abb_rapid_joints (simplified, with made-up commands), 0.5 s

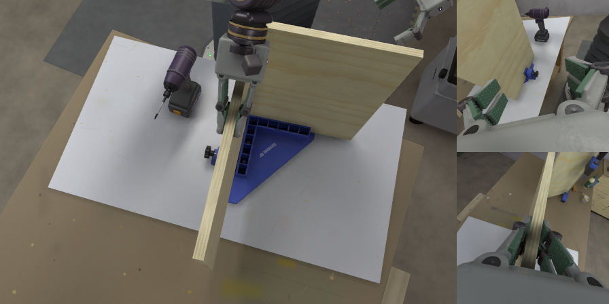R joints -39 122 69 84 -108 94 58, 642 -517 551, 52 -48 -70, -67 -74 0, 18. L joints 63 35 -40 101 111 -85 137, 526 18 340, -17 -79 -59, -97 23 -3, 112. Torso joints 405. Camera 877 -660 1207, -27 16 -95, 50 87 0
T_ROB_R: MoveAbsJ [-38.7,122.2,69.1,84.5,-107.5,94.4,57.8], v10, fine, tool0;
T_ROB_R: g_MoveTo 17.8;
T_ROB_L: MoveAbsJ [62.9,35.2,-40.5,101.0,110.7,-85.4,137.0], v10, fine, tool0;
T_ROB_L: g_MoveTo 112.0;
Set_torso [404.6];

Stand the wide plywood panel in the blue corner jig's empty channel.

T_ROB_R: MoveAbsJ [-37.9,119.8,68.3,89.1,-109.0,94.3,60.1], v40, fine, tool0;
T_ROB_R: g_MoveTo 0.0;
T_ROB_L: MoveAbsJ [62.8,35.4,-40.4,101.2,110.8,-85.4,137.0], v10, fine, tool0;
